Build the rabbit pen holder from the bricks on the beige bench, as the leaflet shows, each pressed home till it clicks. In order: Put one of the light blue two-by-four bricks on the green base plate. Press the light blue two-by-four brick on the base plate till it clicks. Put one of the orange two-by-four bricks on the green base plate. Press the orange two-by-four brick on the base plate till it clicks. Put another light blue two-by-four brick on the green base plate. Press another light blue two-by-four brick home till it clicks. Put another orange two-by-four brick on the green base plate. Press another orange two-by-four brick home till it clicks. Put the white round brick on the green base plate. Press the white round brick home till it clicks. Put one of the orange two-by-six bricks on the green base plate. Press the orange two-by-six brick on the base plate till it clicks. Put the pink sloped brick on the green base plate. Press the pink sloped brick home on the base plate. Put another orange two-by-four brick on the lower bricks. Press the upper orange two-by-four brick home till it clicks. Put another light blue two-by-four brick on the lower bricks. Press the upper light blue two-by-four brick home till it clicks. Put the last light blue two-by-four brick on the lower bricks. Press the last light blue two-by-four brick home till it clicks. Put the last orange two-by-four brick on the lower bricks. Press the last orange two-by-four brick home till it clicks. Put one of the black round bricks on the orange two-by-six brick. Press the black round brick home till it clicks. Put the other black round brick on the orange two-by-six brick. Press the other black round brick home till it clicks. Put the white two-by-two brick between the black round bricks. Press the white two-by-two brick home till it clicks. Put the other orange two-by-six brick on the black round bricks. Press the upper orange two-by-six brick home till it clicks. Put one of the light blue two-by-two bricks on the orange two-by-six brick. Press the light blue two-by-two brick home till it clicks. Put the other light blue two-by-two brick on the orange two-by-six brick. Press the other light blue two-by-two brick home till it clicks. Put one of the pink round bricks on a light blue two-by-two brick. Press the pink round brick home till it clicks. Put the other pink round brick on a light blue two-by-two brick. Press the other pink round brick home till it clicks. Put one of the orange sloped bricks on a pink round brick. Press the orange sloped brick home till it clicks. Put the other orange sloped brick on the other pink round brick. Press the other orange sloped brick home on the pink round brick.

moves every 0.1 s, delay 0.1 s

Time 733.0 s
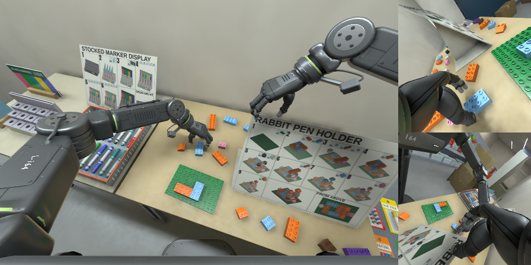C552 R546576328500600500400500497051t513507605i520571605m506571605r492534556l482533550e615539275 L498641346500600500401500511051t512493604i520429605m505429605r492466556l482467550e422574305 E500552

R520482506500508500500
hold
R503496501500502500500
hold
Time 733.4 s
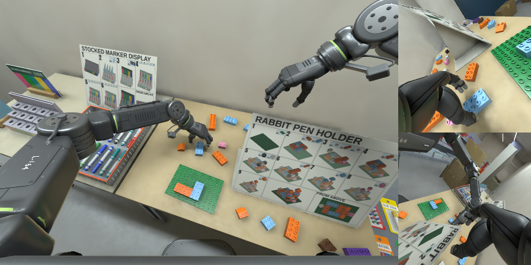C552 R553570330499600500400499507051t513507605i520571605m506571605r492534556l482533550e617538270 L498641346499600500401499511051t512493604i520429605m505429605r492466556l482467550e422574305 E500552

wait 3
L499499499
R497499498
L498499499
hold
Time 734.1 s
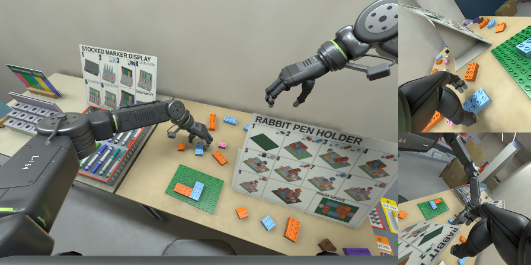C552 R553570330499600500400499507051t513507605i520571605m506571605r492534556l482533550e617538270 L498641346500600500401499511051t512493604i520429605m505429605r492466556l482467550e422574305 E500552

R498500499
hold
hold
hold
L500504497500500499500
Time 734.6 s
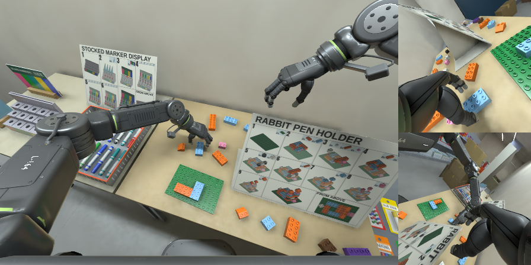C552 R553570330499600500400499507051t513507605i520571605m506571605r492534556l482533550e617538270 L498641346500600500401500511051t512493604i520429605m505429605r492466556l482467550e422574305 E500552

L501509496500501499500t500497500i500502500m500503500
L501515496t500492500i500508500m500508500
L500517498t500488500i500512500m500512500e507508499
L500515498t500489500i500512500m500512500
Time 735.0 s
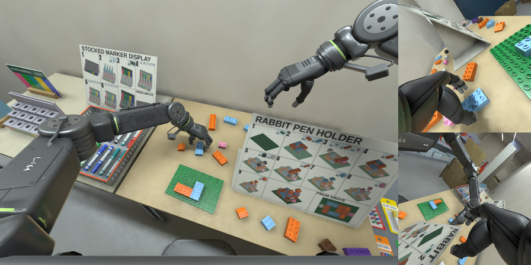C552 R553570330499600500400499507051t513507605i520571605m506571605r492534556l482533550e617538270 L498644346500600500401500512045t512490605i520432605m505432605r492466556l482467550e423576305 E500552

L500511499t500496499i500502499m500502499
Lt502482495i499508498m500508497r500500498l500500498
L499503499t504466486i498516495m499515494
R499499499 Lt505459479i498522492m499520491r500500497l501500498
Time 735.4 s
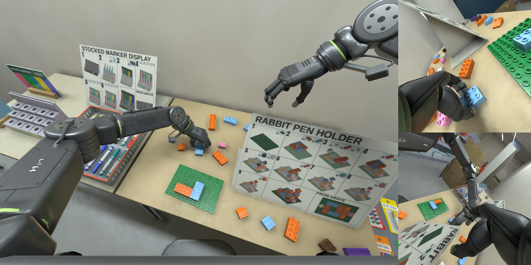C552 R553570330499600500400499507051t513507605i520571605m506571605r492534556l482533550e617538271 L499648346500600500401500512028t513481604i520440605m505440604r492466555l482467550e424578305 E500552

Ll501499498
Lt505459479i498523492m499521491r500500498
Lt505460479r500500498l500500498
Lt505463482i497520493m500519492r500500498l500500498
L499501499t504466485i497517494m502517493r500500498
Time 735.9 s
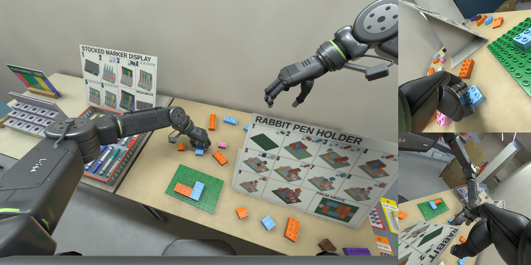C552 R553570330499600500400499507051t513507605i520571605m506571605r492534556l482533550e617538271 L499648346500600500401500512025t512479604i521442605m503442604r492466552l482466547e424578305 E500552

L498493497t503471489i497515496m502514495r500500498l500500498
L496478492500502500500t503474490i498514496m500513496r500499498
L492467481500505500500t502475492i498513497m499512496r500499498l500499498
L485464464500509500500t502477493i498512497m499512496
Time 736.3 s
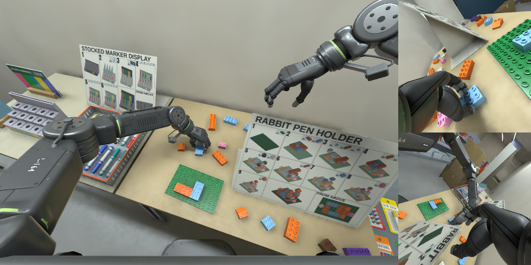C552 R553570330499600500400499507051t513507605i520571605m506571605r492534556l482533550e617538270 L498646345500600500401500512026t513480604i520441605m506441605r492466549l482466544e423577304 E500552

L479470450500513500500t502478493m500511496r500499499e462480490
L475476441499515500500t502479494i499511497m500510497e459483485
L474484438499515500500t502480494i499510497e462487483
L474492439499514500500t502478493i499511497m499511496r500499499e465492481
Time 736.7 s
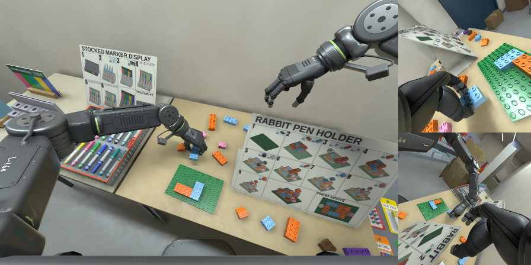C552 R553570330499600500400499507051t513507605i520571605m506571605r492534556l482533550e617538270 L493636332500600501403500524026t512480604i519441605m506441605r492465548l482465543e411570302 E500552

L478502449499511500500t502476492i499512497
L486511466499508500500t503473490i499513496m499513495
L493515482t503471490i498514496m499514495
L497513492
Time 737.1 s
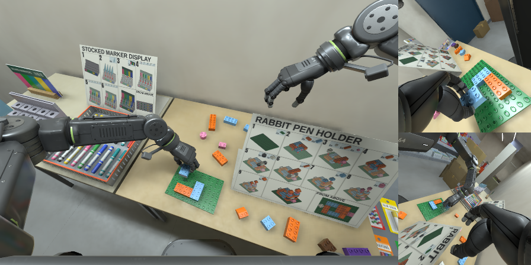C552 R553570330499600500400499507051t513507605i520571605m506571605r492534556l482533550e617538271 L486635315500600501407500537026t512480604i520442605m505441605r492464547l482465543e401569296 E500552

L499508497499501500500
Lt503473490i499514496m500513495
Lt503475491i499513496m500512495
Lm500512496
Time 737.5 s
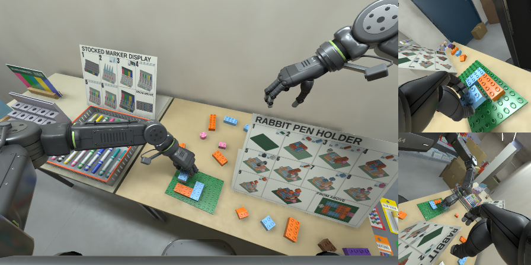C552 R553571330499600500400499507051t513507605i520571605m506571605r492534556l482533550e617538271 L485639313500600500408500539026t512480604i519441605m505442605r492464547l482465543e401571296 E500552

Lt502476492i499512497m500511496
hold
hold
L498499498501501500500
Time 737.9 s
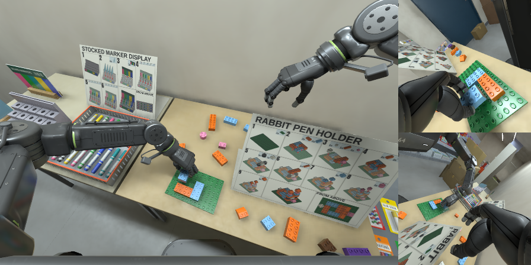C552 R553571330499600500400499507051t513507605i520571605m506571605r492534556l482533550e617538271 L485639313500600500408500539026t513480604i519441605m505442605r492464547l482465543e401571296 E500552

L498500497502502500500t501477493
L498504497
L499509498t501478493
L499512499i499511497m500510496
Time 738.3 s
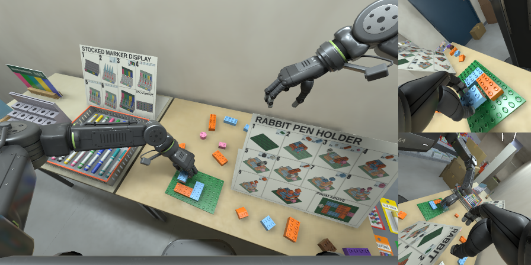C552 R553570330499600500400499507051t513507605i520571605m506571605r492534556l482533550e617538271 L485639313500600501408500540026t512480604i519442605m505442605r492464547l482465543e401571296 E500552

L499514499
L499511497t502476492i499512497m500511496
L498508496t502475492m500512496
Lt503474491
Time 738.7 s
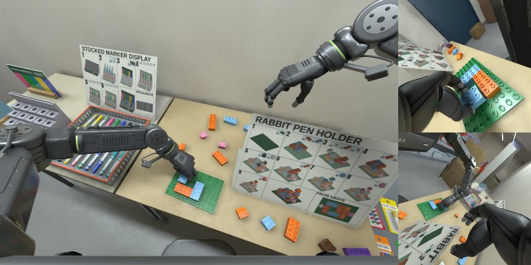C552 R553571330499600500400499507051t513507605i520571605m506571605r492534556l482533550e617538271 L485644312500600501408500540026t512480604i519442605m506441605r492464547l482465543e401573295 E500552

L499503497t503475491
L500503498
L500505499t502476492m499512496
hold
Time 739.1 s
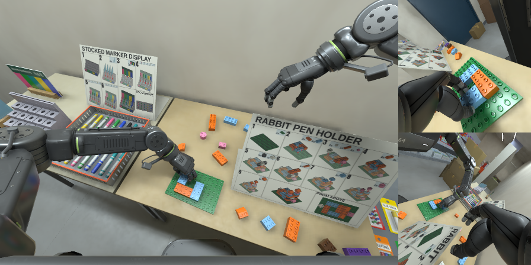C552 R553571330499600500400499507051t513507605i520571605m506571605r492534556l482533550e617538271 L484645312500600501408500540026t512480604i520441605m506441605r492464547l482465543e401574295 E500552

L499502499
L499502499t502477493i499512497m499511496
hold
Lt502478493
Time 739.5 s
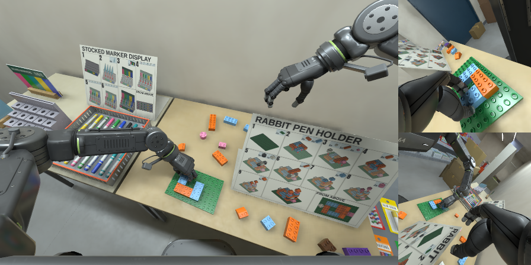C552 R553571330499600500400499507051t513507605i520571605m506571605r492534556l482533550e617538271 L484646312500600501408500540026t513480604i520441605m505441605r492464547l482465543e401574295 E500552

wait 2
L499500499t501488497i499506498m500506498
Lt499500500i500501500m500501500
L499499499t500501500i500499500m500499500
Lt500501500i500498500m500498500
L499497500t500501500i500498500m500498500
L499495499t500502500i500498500m500498500
L500488499t500505500i500496500m500496500r500500502l500500502
L498483499500500501500t500503500i500497500r500501503l500501503e498488503
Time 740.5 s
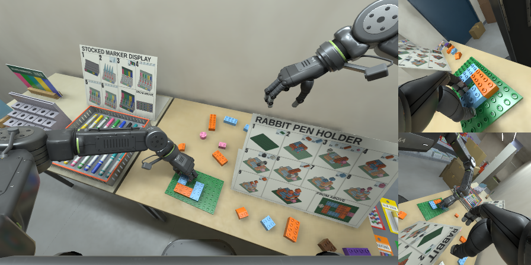C552 R553571330499600500400499507051t513507605i520571605m506571605r492534556l482533550e617538271 L484645312500600501408500540032t513483604i520438605m505438605r492464547l482465543e401574295 E500552

L491483503501499503500t500507500i500493500m500492500l500501502
L483487506502499506500t500507500i500493500r500501505l501502503
L480494507502499507500i500495500r500500503l501501503
L481499507502499506500r500500503l501501502
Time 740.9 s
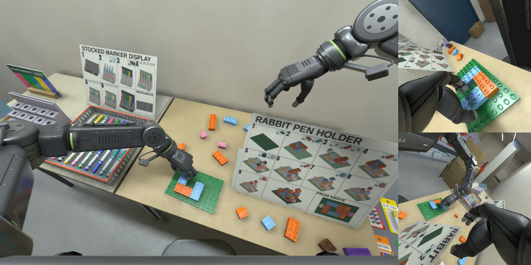C552 R553570330499600500400499507051t513507605i520571605m506571605r492534556l482533550e617538271 L482640313497600502408497540046t512490604i520431605m505431605r492465551l482467546e400569295 E500552

L488502505501499504500l500500501
L493505502r500500502l500500501
L497507500l500500501
L499509499l500500501
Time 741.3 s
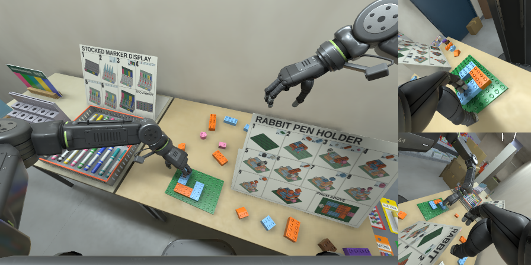C552 R553570330499600500400499507051t513507605i520571605m506571605r492534556l482533550e617538271 L477640315492600504408491539051t512493604i520429605m505429605r492465554l482468548e398568295 E500552

L500511499r500501501l500500501
L499513499
L499516499m500499501
L498517499i500498500m500498501
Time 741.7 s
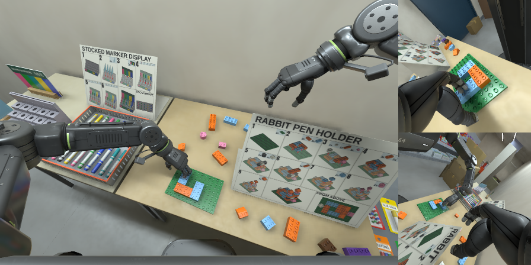C552 R553570330499600500400499507051t513507605i520571605m506571605r492534556l482533550e617538271 L477642315493600504408492539050t512493604i520430605m505430604r492466555l482468550e399570295 E500552

L498515500m500497502
Li500496501
Lm500495503
Li501495501m500494503
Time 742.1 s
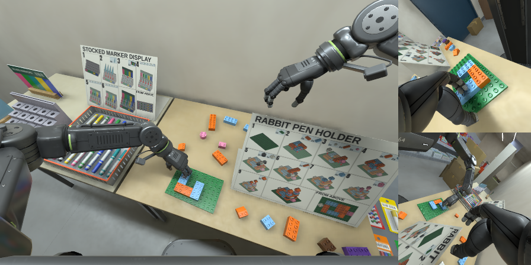C552 R553570331499600500400499507051t513507605i520571605m506571605r492534556l482533550e617538272 L478643316494600503408494539048t512493604i520432605m505432604r492466556l482468550e399571295 E500552

Li501494501m500493503
hold
L497511499i500493501m500492503
L497506500i500493501m500491503
L496502500i500492501
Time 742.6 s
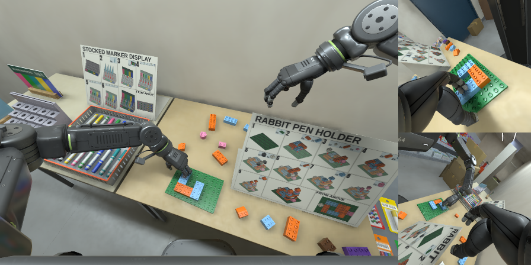C552 R553570331499600500400499507051t513507605i520571605m506571605r492534556l482533550e617538272 L478643316495600503408494539049t512493604i520431605m506431604r492466556l482468550e399571295 E500552

L497499500m499491503
L498497499
L499495499
L500491499
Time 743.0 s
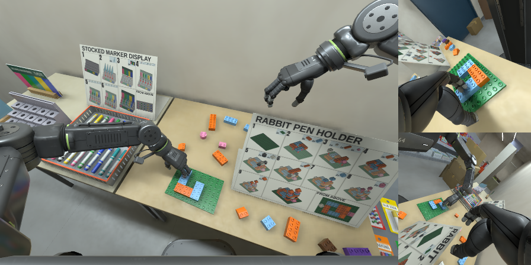C552 R553570330499600500400499507051t513507605i520571605m506571605r492534556l482533550e617538271 L477642316493600503408492539054t512493604i520426606m505426607r492466556l482468550e398570294 E500552

L500485499i500501499m500498500e499489502
L505479502500496500500i500504499m500503499e501488504
L514475506500489499500i500504499m501506498e505487507
L527477514500480498500i500503500
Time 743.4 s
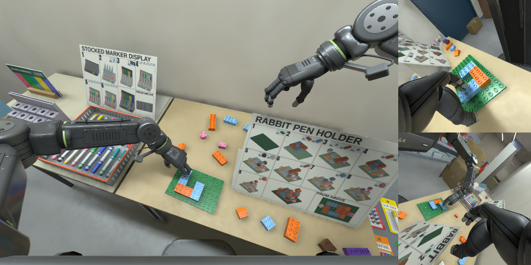C552 R553570330499600500400499507051t513507605i520571605m506571605r492534556l482533550e617538271 L477638316492600504408491538055t512493604i520426605m505423607r492466556l482468550e398567294 E500552

L541483521500471498500m500503499
L550492526500465497500
L554497527500461496500
L556501528501459495500
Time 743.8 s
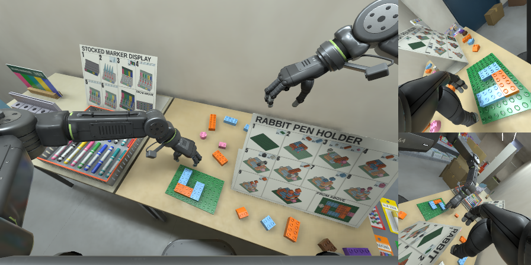C552 R553570330499600500400499507051t513507605i520571605m506571605r492534556l482533550e617538271 L488633322492600501401492511052t512493604i520429605m505428605r492466556l482468550e404565299 E500552

L556502527501459495500
L555506527502460495500
L553512526503463496500
L543518521503470496500
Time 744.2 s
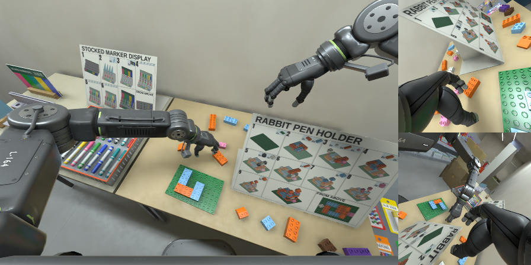C552 R553570330499600500400499507051t513507605i520571605m506571605r492534556l482533550e617538271 L506633331496600498406496466051t512493604i520429605m505429605r492466556l482468550e417568305 E500552

L527521513503480497500
L512518506502489498500e517517499
L503512501
hold
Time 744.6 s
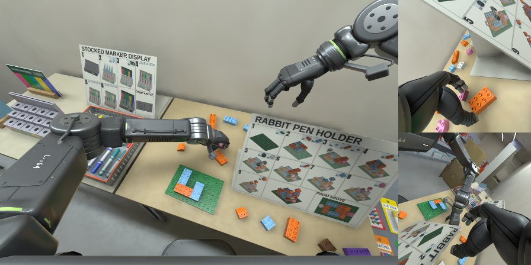C552 R553570330499600500400499507051t513507605i520571605m506571605r492534556l482533550e617538270 L517639337500600499419499442051t512493604i520429605m505429605r492466556l482468550e427576306 E500552

hold
hold
hold
L500504499
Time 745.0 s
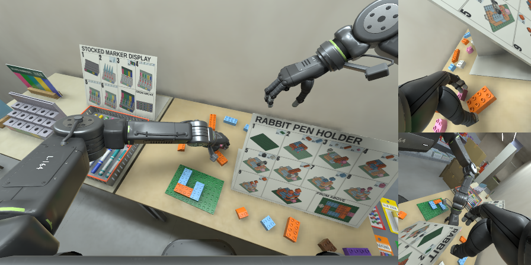C552 R553570330499600500400499507051t513507605i520571605m506571605r492534556l482533550e617538271 L518641337500600500419500441051t512493604i520429605m505429605r492466556l482468550e428577306 E500552

L501510499t500497500i500503500m500503500
L501515499t500492500i500508500m500508500
L500518499t500488500i500512500m500512500
L499515499t500489500i500512500m500512500
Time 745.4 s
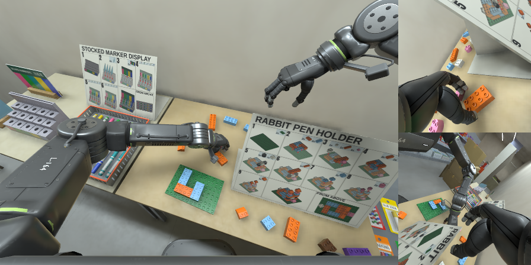C552 R553570330499600500400499507051t513507605i520571605m506571605r492534556l482533550e617538271 L518644337500600500419500441041t513488604i520434605m505434605r492466556l482468550e429578306 E500552

L499511499t500496499i500502499m500502499
L499506499t502482495i499508498m500508497r500500498l500499499
Lt504466487i498516495m500516493l501500498
L499502499t505459479i498522492m499521491r500500497l501500498
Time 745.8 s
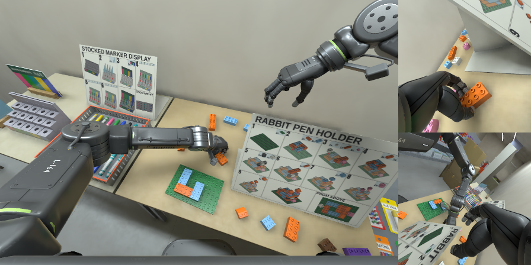C552 R553570330499600500400499507051t513507605i520571605m506571605r492534556l482533550e617538271 L518648337500600500419500441027t513480604i520441605m505441604r492466554l482467549e430581305 E500552

Ll501500498
Lt506459479i497523492m499522491r500500498l500500498
Li496522492m500521491r500500498l500500498
Lt505463482i497520493m500519492r500500498l500500498
Lt504467486i498517495m501516494r500500498
L497494497500498500500t503473490i499514496m501513495r499500498l500499498
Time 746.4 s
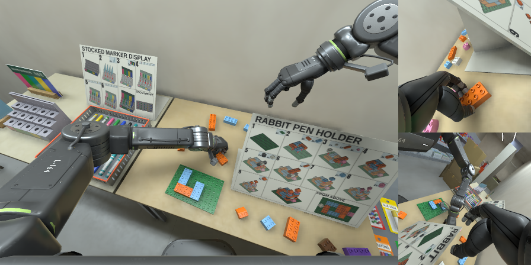C552 R553570330499600500400499507051t513507605i520571605m506571605r492534556l482533550e617538271 L518648337500600500419500441025t512480604i519442605m504442605r492466551l483467546e430581305 E500552

L494480494500495500500t503475492i498513497m500512496r499500498
L486469485500490500500t502478493i498512497m499512496r500499498
L474464473500483500500t502479493i499511497m500511496l500499499e470491495
L463469462500476500500t502480494i499510497m500509497r500499499
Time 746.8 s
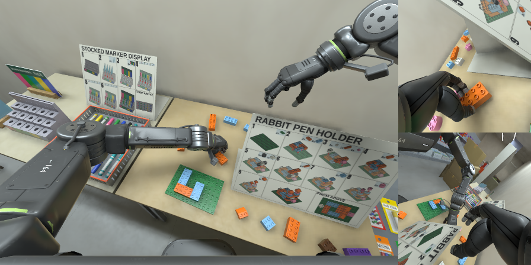C552 R553570330499600500400499507051t513507605i520571605m506571605r492534556l482533550e617538270 L517643335500600500422500437026t513480604i519442605m505442605r492466548l482466544e427580304 E500552

L457475456500472500500t501481495r500499499
L455484454500471500500t502478493i499511497m500511496
L456492455500473500500t502475492i499512497m500512496r500499499e472506484
L463502462499478500500t503473490i499513496m500513495e480501489
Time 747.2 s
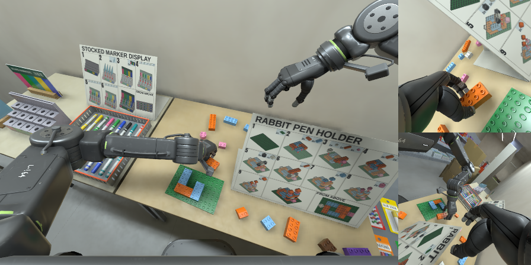C552 R553570330499600500400499507051t513507605i520571605m506571605r492534556l482533550e617538271 L504634323500600500443500418026t512481604i520442605m505442605r492465547l482465543e415581300 E500552

L476511475499485501500t503469488i498516495m499515494
L487515487
L495513494
L498508498500499500500i498515495
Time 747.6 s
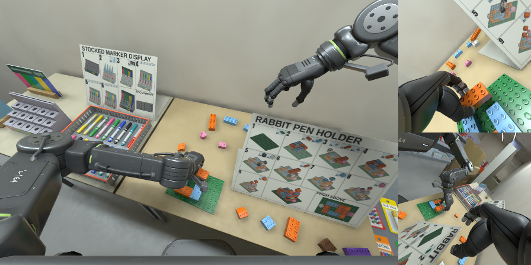C552 R553570330499600500400499507051t513507605i520571605m506571605r492534556l482533550e617538271 L495637313500600500461500408026t512480604i520442605m505442605r492464547l482465543e410582297 E500552

Lt503472490i498514496m499514495
L499501499500500500500t503474491i498513496m500513495
Lt503475492i498512497m500512496
Lt503477492m500511496
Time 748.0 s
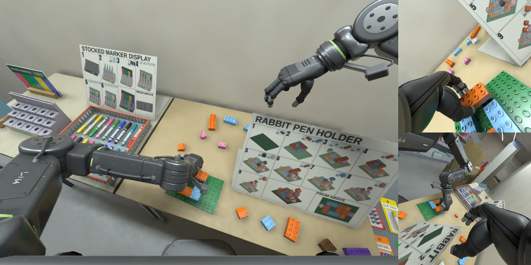C552 R553570330499600500400499507051t513507605i520571605m506571605r492534556l482533550e617538271 L495639313500600500461500408026t512480604i520442605m505442605r492464547l482465543e410583296 E500552

Lt503477493i499511497
Lt502479494m499510497
L500499498500499500500t502478493
L501500498500498500500
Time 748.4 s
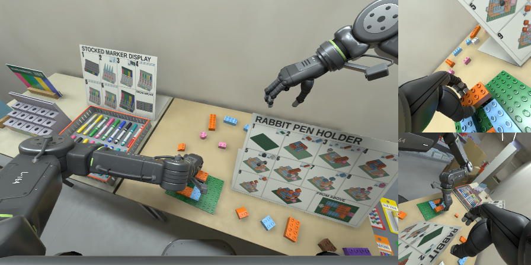C552 R553570330499600500400499507051t513507605i520571605m506571605r492534556l482533550e617538271 L495639313500600500461500408026t513481604i520442605m505442605r492464547l482465543e410583296 E500552

L501503498
L501508499t502476492i499512496m500512495
L500512499500499500500
L499513499t502475491i498513496
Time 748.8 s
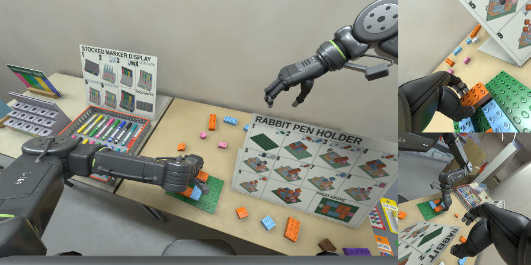C552 R553570330499600500400499507051t513507605i520571605m506571605r492534556l482533550e617538271 L495640313500600499463499407026t513480604i520442605m505442605r492464547l482465543e411584296 E500552

L497511499t503473490m499513495
L495508498t503471490i498514496
Lt503471489m499514495
L497503498
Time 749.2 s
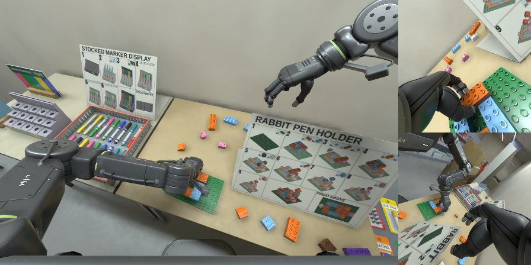C552 R553570330499600500400499507051t513507605i520571605m506571605r492534556l482533550e617538271 L495644312500600499464499407026t513480604i519442605m505442605r492464547l482465543e411586295 E500552

L498503498t502472490m500513495
L499504499t502474490i499514496
L499504499t502475491i499513496m500512495
Lt502475492i499513497m500512496
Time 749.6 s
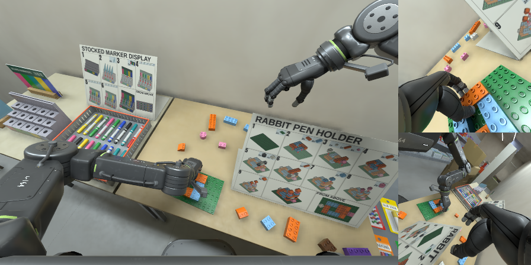C552 R553570330499600500400499507051t513507605i520571605m506571605r492534556l482533550e617538271 L494645312500600499464499407026t513480604i520442605m505442605r492464547l482465543e410587295 E500552

Lt502476492i498512497
hold
Lt502477493m499511496
hold
Lt502478493
hold
Lt501488498i500506499m500506499
L499500499t500500501i500500501m500501500
L499499499t500501500i500499500m500499500
Lt500501500i500498500m500498500
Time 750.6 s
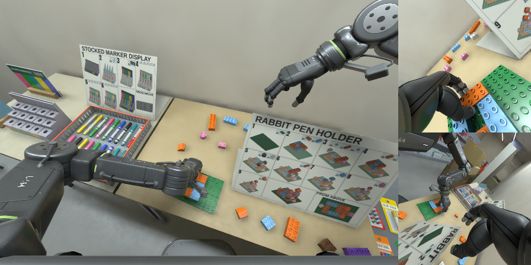C552 R553570330499600500400499507051t513507605i520571605m506571605r492534556l482533550e617538271 L494645312500600500464500407029t512482605i520440606m505440605r492464547l482465543e410587295 E500552

L499499499t500501499i500498499m500498499
L499497499t500502500i500497500m500497500
L500492499t500505500i500496500m500496500r500500502l500500502e500495503
L500486499t500503500i500497500r500501503l500501503e499491505
L500483493499501500500t500505500i500495500m500496500r500502506l501502503e501488507
